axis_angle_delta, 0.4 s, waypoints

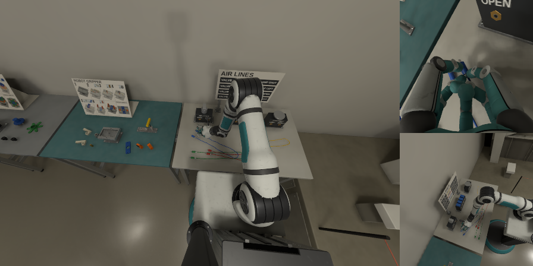R 558 244 36, 33 64 -69, -32 -61 -72, 27, tips 0 -24 145, 10 1 144, -10 -14 110, 13 -19 86, -10 1 144. Base. Camera 12 195 939, 51 4 -86, 9 -100 0

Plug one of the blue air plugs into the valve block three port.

position: -2.4 -7.4 3.1; rotation: 0.06 0.36 -0.93 14.6; gripper: 2.9; thumb: 0.0 0.0 0.0; index: -1.3 0.1 -0.8; middle: -0.3 -0.4 -1.0; ring: -0.1 0.2 0.7; little: 1.3 0.1 -0.8
base: 0.0 0.0 0.0
